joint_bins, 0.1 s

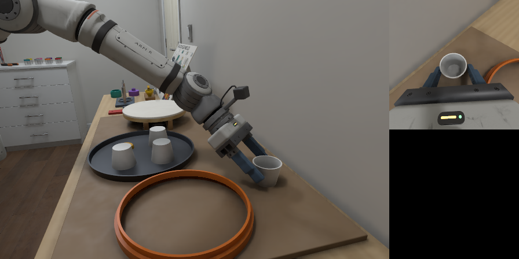R joints -5 62 63 -64 26 -96, 902 -11 44, 66 -33 -67, -44 -90 1, 66. Torso joints 470. Camera 787 -482 316, -5 93 -36, 100 4 -3

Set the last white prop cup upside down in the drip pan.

129 131 123 131 128 124 152 128
